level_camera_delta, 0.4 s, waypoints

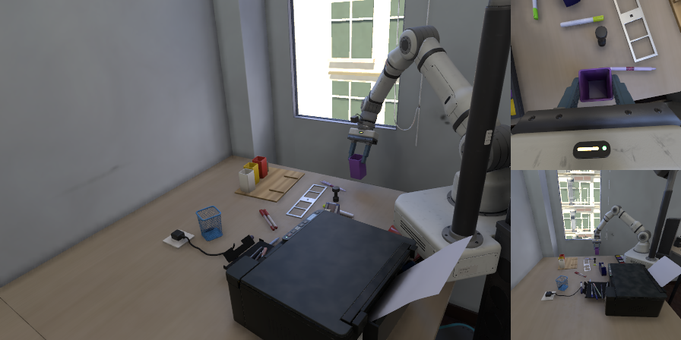R 353 647 1394, -34 85 -41, -71 5 70, 50. Base. Camera 785, -4 43 90, 100 9 0

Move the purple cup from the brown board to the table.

R536544478495483512496 B500500500
